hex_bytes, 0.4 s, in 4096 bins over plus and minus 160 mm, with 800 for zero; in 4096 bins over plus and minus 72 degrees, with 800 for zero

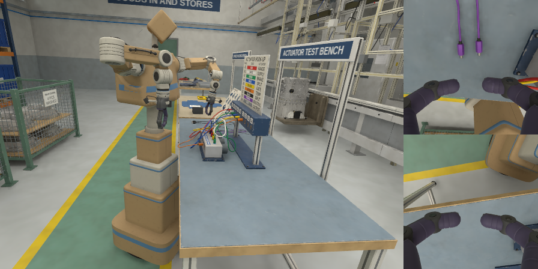R -167 309 997, -1 100 0, 10 0 99, 22, tips 0 -20 130, 0 19 131. L 65 397 1678, -17 98 -5, 28 0 -96, 26, tips 0 21 130, 0 -21 130. Base. Camera 550, 2 32 95, 100 -5 0

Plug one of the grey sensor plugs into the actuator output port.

7FD7FF801800800800D2D8008008008008008008778D4C6280A8247EECCC800800800800800800800800800
